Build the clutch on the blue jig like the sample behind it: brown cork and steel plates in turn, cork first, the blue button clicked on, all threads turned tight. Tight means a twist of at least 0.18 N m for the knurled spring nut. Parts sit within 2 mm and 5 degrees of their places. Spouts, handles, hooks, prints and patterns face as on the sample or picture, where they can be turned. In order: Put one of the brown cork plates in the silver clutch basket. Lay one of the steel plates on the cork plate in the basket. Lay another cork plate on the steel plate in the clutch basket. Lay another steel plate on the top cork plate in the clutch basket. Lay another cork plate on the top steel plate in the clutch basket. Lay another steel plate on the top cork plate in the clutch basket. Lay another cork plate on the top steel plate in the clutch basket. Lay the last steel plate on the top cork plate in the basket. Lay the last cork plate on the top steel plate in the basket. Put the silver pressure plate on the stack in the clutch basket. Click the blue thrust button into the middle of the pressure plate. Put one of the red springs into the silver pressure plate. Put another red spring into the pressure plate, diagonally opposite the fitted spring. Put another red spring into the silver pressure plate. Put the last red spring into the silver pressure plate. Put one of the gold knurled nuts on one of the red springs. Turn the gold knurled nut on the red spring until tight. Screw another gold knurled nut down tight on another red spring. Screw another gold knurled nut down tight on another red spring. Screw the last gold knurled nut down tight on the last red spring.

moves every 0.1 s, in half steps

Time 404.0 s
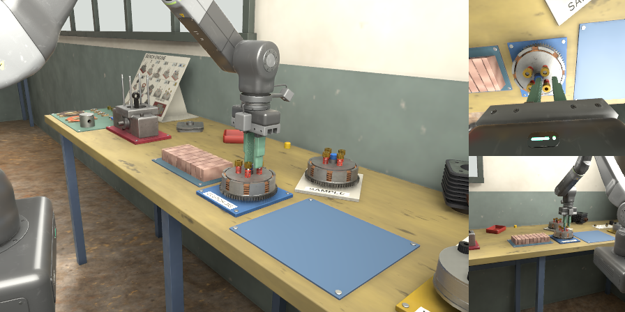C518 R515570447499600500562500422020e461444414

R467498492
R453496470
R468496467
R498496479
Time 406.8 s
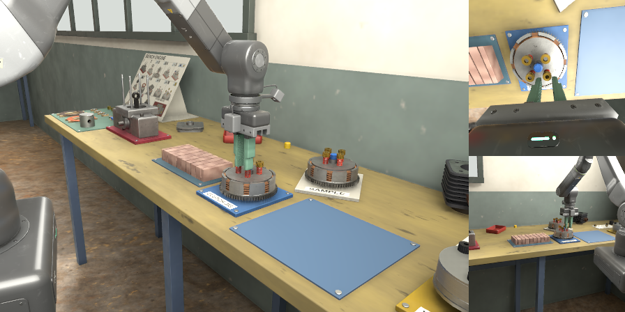C518 R509570443500600500562500422020e458441412

R530498503
R544500525
R531500531
R500500518
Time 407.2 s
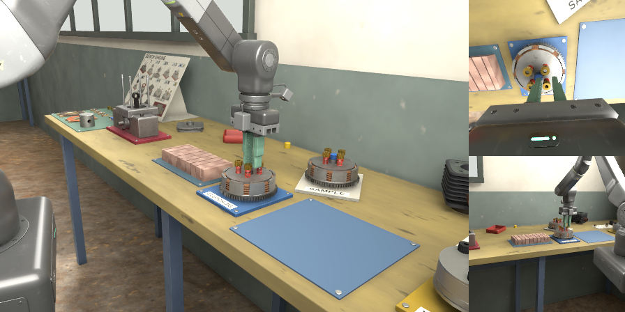C518 R514570447499600500563500422021e461444414

R469498491
R455496469
R468496467
R496498479
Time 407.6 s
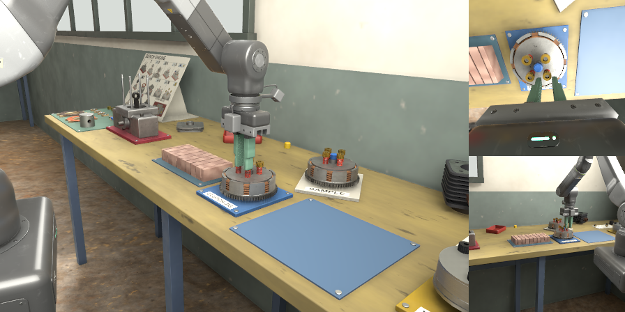C518 R509570443500600500562500422020e458441412

R529500503
R543500528
R531498531
R503498519
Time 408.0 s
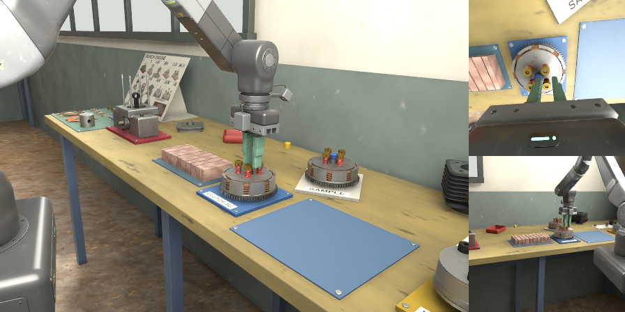C518 R515570447499600500563500422020e461444414

R469498491
R453498470
R456498466
R484496481
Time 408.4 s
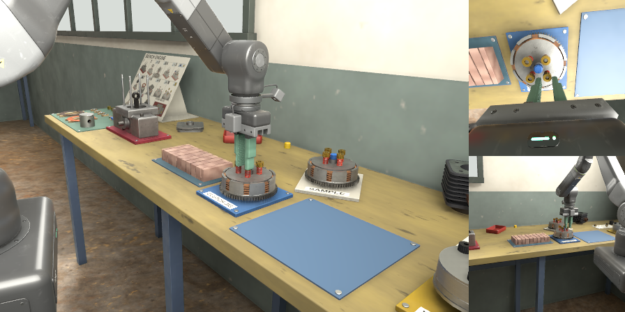C518 R510570444501600500563499422021e458441412

R509498500
R521500510
R516500510
R506498504
